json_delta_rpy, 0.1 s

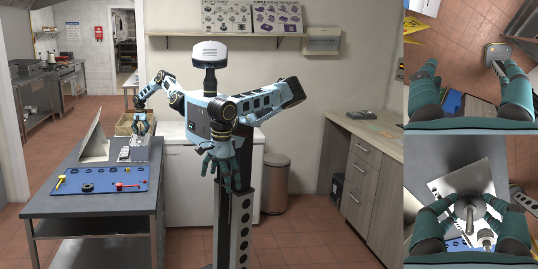R 79 -750 146, 0 0 -100, -67 75 0, 40, tips 20 -28 131, 19 28 131, -19 28 131, -19 -29 131. L 345 479 367, 0 0 -100, 0 -100 0, 112, tips 19 66 131, 19 -66 131, -19 -66 131, -19 66 131. Base. Camera 916 1228 820, -53 -79 -31, -83 55 1

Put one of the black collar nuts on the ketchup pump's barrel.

{"right": {"position": {"x": -0.3, "y": -0.1, "z": -0.3}, "rotation": {"roll": 0.0, "pitch": 0.0, "yaw": 6.1}, "grip": 0.44, "thumb": {"thumb_x": -0.5, "thumb_y": -3.1, "thumb_z": 0.1}, "index": {"index_x": 0.0, "index_y": 3.4, "index_z": 0.0}, "middle": {"middle_x": 0.0, "middle_y": 3.4, "middle_z": 0.0}, "ring": {"ring_x": 0.0, "ring_y": -2.7, "ring_z": 0.1}}}
